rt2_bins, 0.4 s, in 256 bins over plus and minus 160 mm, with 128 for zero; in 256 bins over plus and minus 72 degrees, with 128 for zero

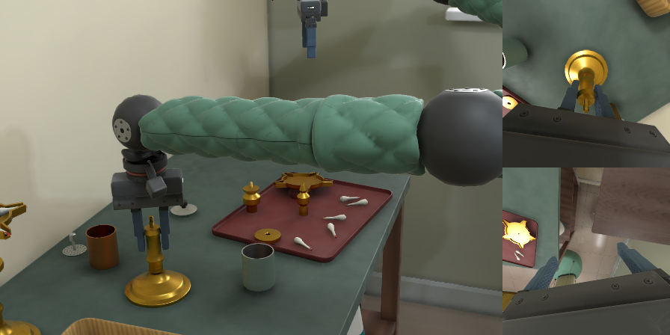R 665 -496 1079, 0 0 -100, 0 -100 0, 110. L 994 178 913, 0 0 -100, 100 7 0, 28. Camera 839 1219 1457, -1 -93 -37, -100 3 -4

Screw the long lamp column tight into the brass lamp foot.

0 128 128 128 128 128 128 0 128 128 127 128 128 44 255
